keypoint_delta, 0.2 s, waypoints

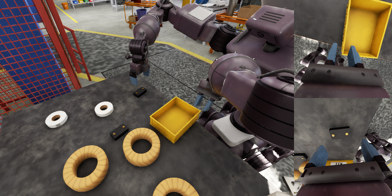R -48 430 643, 1 100 0, 60 0 80, 94. L 224 426 414, -37 87 -33, -67 0 75, 32. Camera 538, -2 67 74, 100 3 0

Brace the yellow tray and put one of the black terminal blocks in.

R494514495493500505505500495 L497508506494498500502499495
